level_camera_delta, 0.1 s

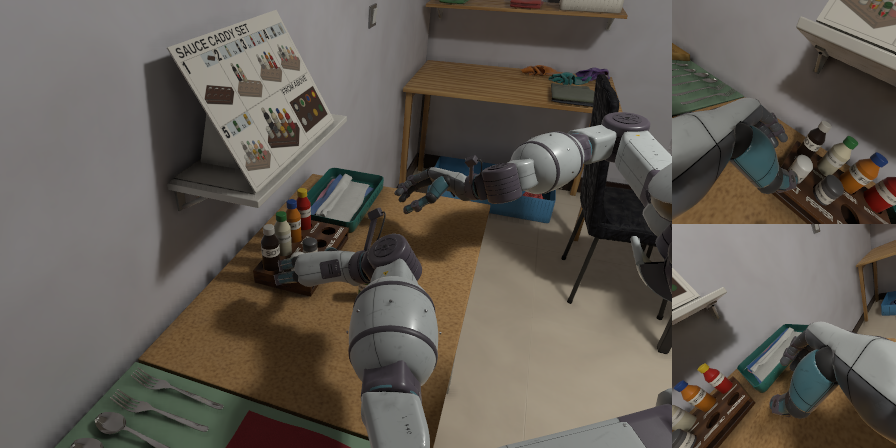R 188 653 1152, -84 53 -10, -12 -1 99, 58, tips 21 19 153, 30 97 155, 6 97 154. L -73 667 883, -33 58 75, 92 3 39, 56, tips 22 -20 153, 30 -96 154, 6 -96 155. Base. Camera 768, 0 53 85, 100 0 0

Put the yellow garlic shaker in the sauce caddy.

R481494462500503499501t500499500i500500500 L504489464501504498499t500500500i500500500m500500500 B500500500
